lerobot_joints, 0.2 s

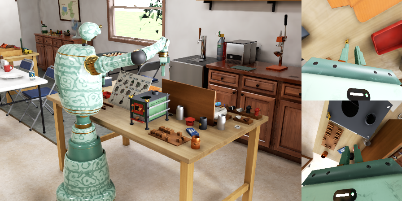R joints 117 51 -99 87 146 -123 105, 503 -324 379, 0 0 -100, 45 89 0, 14. L joints 85 75 -114 56 -92 72 -65, 377 664 89, 0 0 -100, -38 -92 0, 19. Torso joints 379. Base. Camera -497 -2192 872, 41 86 -31, 90 -44 0
{"right_j1.pos": 116.9, "right_j2.pos": 51.3, "right_j3.pos": -98.8, "right_j4.pos": 87.0, "right_j5.pos": 145.7, "right_j6.pos": -122.7, "right_j7.pos": 104.8, "right_grip.pos": 13, "left_j1.pos": 84.9, "left_j2.pos": 75.4, "left_j3.pos": -113.8, "left_j4.pos": 56.4, "left_j5.pos": -92.3, "left_j6.pos": 71.8, "left_j7.pos": -65.5, "left_grip.pos": 17, "t1.pos": 379.3, "forward.pos": 0.0, "left.pos": 0.0, "turn_left.pos": 0.0}

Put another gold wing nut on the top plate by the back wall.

{"right_j1.pos": 116.9, "right_j2.pos": 51.3, "right_j3.pos": -98.8, "right_j4.pos": 87.0, "right_j5.pos": 145.7, "right_j6.pos": -122.7, "right_j7.pos": 104.8, "right_grip.pos": 13, "left_j1.pos": 79.2, "left_j2.pos": 73.8, "left_j3.pos": -112.8, "left_j4.pos": 48.4, "left_j5.pos": -85.6, "left_j6.pos": 69.2, "left_j7.pos": -80.0, "left_grip.pos": 17, "t1.pos": 379.3, "forward.pos": 0.0, "left.pos": 0.0, "turn_left.pos": 0.0}
